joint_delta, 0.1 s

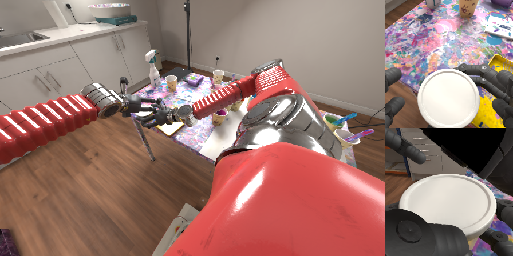R joints 42 80 -70 124 -32 -34 -163, 553 -340 74, 94 20 -29, 21 -98 0, 73, tips 18 -46 147, 18 43 147, -18 39 146, -18 -40 147. L joints 100 -11 -102 73 -115 35 -49, 552 -330 145, 37 -67 -64, -87 -49 0, 105, tips 18 60 147, 18 -60 147, -18 -60 147, -18 60 147. Torso joints 325. Camera 103 -66 506, 36 -56 -74, -84 -54 0

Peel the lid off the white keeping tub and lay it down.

R500500500500500500500486t500509500i500479497m500482497r500520497 L487476497439590487382495t500497500i500503500m500503500r500496501
